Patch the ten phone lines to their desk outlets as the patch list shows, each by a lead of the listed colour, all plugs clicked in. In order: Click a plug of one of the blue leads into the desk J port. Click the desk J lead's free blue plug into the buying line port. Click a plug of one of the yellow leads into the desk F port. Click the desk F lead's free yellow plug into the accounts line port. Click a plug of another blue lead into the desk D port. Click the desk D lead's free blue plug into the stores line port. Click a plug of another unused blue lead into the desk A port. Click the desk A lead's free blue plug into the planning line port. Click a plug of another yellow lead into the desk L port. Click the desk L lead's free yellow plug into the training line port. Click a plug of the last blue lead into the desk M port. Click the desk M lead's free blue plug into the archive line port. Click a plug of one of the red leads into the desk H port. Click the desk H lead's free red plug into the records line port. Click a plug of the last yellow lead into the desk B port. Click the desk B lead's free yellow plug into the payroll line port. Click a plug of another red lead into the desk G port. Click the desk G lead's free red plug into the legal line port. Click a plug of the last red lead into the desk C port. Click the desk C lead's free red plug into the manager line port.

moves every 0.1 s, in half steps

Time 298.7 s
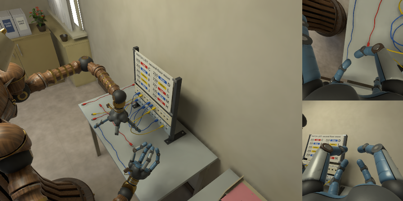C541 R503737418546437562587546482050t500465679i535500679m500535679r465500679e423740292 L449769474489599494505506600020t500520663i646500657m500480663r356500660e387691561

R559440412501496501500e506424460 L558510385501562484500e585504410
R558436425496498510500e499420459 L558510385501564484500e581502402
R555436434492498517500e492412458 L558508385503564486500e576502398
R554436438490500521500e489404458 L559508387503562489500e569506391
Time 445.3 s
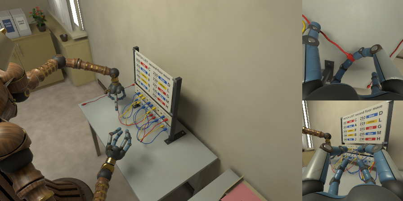C541 R458759465532469589574567497050t500466679i535500679m500535679r465500679e432745304 L428800595501600501400501494009t500514661i622500674m500485661r375500673e327705590

L443404452i494500503r505500503e446444511
L446406435500502503500i495500502e449444508
L462412419501504501500e473448504
L500428404504508501500e513458501
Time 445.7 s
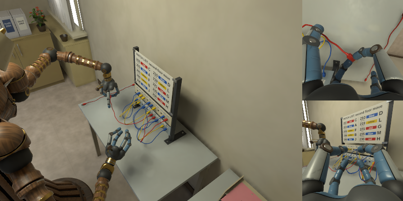C541 R458758465532469589574567497050t500466679i535500679m500535679r465500679e431745304 L418781581501600503400501496009t500514661i616500677m500485661r380500676e315692592

L538442397507512501500e561460496
L564458394508516500500e592470490
L575462397508516500500e606480484
L578466397508514500500e613482477
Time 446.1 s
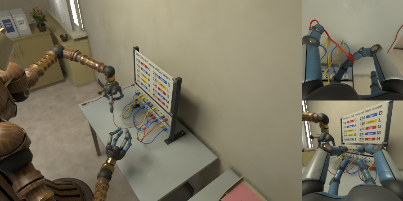C541 R459759465532469589574567497050t500466679i535500679m500535679r465500679e432745304 L432772558502599510400501507009t500514661i616500677m500485661r380500676e332684590

L575468397510514499500e615482470
L574466398511516497500e615480462
L576464398511516497500e617478453
L576466398510514499500e616482446
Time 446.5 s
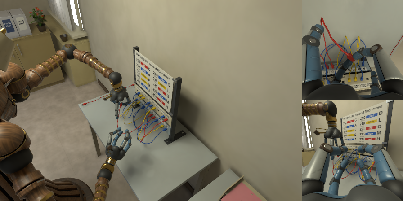C541 R459759465532469589574567497050t500466679i535500679m500535679r465500679e431745304 L449765536504598518402501519009t500514661i616500677m500485661r380500676e356679581

L575468400510514499500e610484441
L574468401511514497500e607482432
L572468402511514497500e602482426
L565470412508514497500e589486428
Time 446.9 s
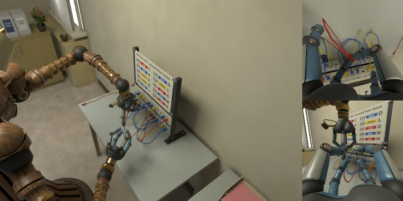C541 R459759465532469589574567497050t500466679i535500679m500535679r465500679e431746304 L465758514508596526404500529009t500514661i616500677m500485661r380500676e380674566

L555474425508512497500e572492436
L538482448506508497500e551496452
L521490470503506497500
L507494490
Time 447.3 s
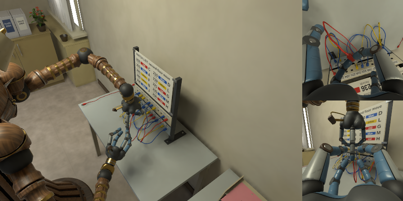C541 R459759465532469589574567497050t500466679i535500679m500535679r465500679e431745304 L473755504510595529406499534009t500514661i616500677m500485661r380500676e391672555

hold
hold
L497500500
hold
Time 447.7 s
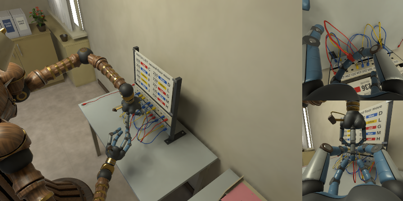C541 R459759465532469589574567497050t500466679i535500679m500535679r465500679e431745304 L473755504511595529406500535009t500514661i616500677m500485661r380500676e391672555

hold
L494498503
L496500504
L496500504
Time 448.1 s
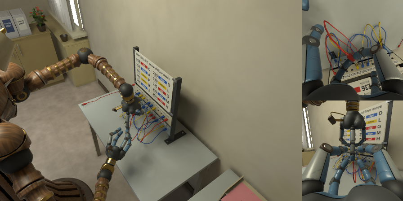C541 R459759465532469589574567497050t500466679i535500679m500535679r465500679e431745304 L473755504511595529406500535009t500514661i616500677m500485661r380500676e391673555

hold
L497498500
hold
R500496508t500505500i494500500m500495500r505500500 L496500496
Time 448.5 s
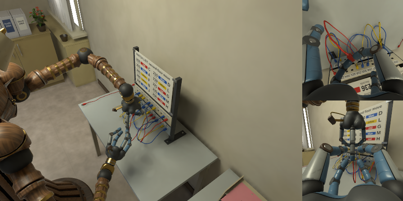C541 R459759465532469589574567497049t500466679i535500679m500535679r465500679e431745304 L473755504511595529406500535009t500514661i616500677m500485661r380500676e391673555

R504492521 L492504486
R510490538499502499500t500505500i494500500m500494500r505500500 L489506477
R517488557t500505500i495500499m500494499r505500500 L487508470
R520494565t500501500i498500499m500498499r501500500 L486510469
